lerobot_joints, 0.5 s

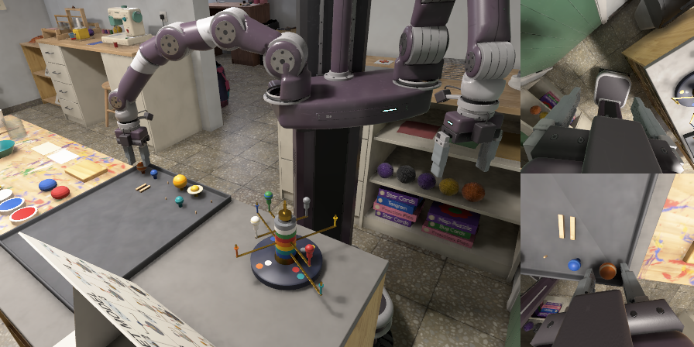R joints 111 64 24 47 1 45 -87, -124 -674 56, 1 0 -100, -42 -91 -1, 48. L joints -12 15 26 107 0 31 11, 395 119 218, 0 0 -100, 0 -100 0, 94. Torso joints 763. Base. Camera 990 -377 621, -85 9 -51, 14 99 -6
{"right_j1.pos": 111.0, "right_j2.pos": 63.9, "right_j3.pos": 24.0, "right_j4.pos": 47.0, "right_j5.pos": 0.6, "right_j6.pos": 45.3, "right_j7.pos": -86.7, "right_grip.pos": 51, "left_j1.pos": -11.6, "left_j2.pos": 15.1, "left_j3.pos": 26.5, "left_j4.pos": 107.3, "left_j5.pos": 0.1, "left_j6.pos": 31.2, "left_j7.pos": 11.5, "left_grip.pos": 100, "t1.pos": 762.9, "forward.pos": 0.0, "left.pos": 0.0, "turn_left.pos": 0.0}

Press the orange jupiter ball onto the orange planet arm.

{"right_j1.pos": 111.2, "right_j2.pos": 67.4, "right_j3.pos": 23.6, "right_j4.pos": 44.9, "right_j5.pos": 0.6, "right_j6.pos": 44.1, "right_j7.pos": -86.9, "right_grip.pos": 51, "left_j1.pos": -11.5, "left_j2.pos": 15.1, "left_j3.pos": 26.5, "left_j4.pos": 107.3, "left_j5.pos": 0.1, "left_j6.pos": 31.2, "left_j7.pos": 11.5, "left_grip.pos": 100, "t1.pos": 762.9, "forward.pos": 0.0, "left.pos": 0.0, "turn_left.pos": 0.0}
